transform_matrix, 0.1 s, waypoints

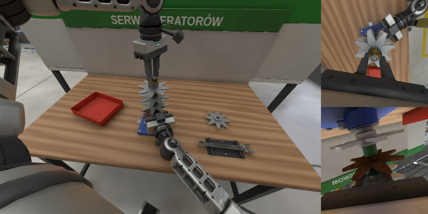R 456 241 117, 73 69 0, -69 73 0, 26. L 456 241 280, 0 0 -100, -99 15 0, 28. Base. Head 27 43. Camera 114 37 492, 65 33 -68, 45 -89 0
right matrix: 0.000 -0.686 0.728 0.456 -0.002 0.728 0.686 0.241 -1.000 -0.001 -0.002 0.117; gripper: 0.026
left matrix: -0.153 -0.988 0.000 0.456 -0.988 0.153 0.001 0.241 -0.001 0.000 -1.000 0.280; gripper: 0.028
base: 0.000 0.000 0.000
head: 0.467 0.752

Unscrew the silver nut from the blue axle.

right matrix: 0.001 -0.689 0.725 0.456 -0.012 0.725 0.689 0.241 -1.000 -0.009 -0.008 0.117; gripper: 0.017
left matrix: -0.894 -0.449 0.000 0.456 -0.449 0.894 0.000 0.241 -0.001 0.000 -1.000 0.280
head: 0.462 0.746
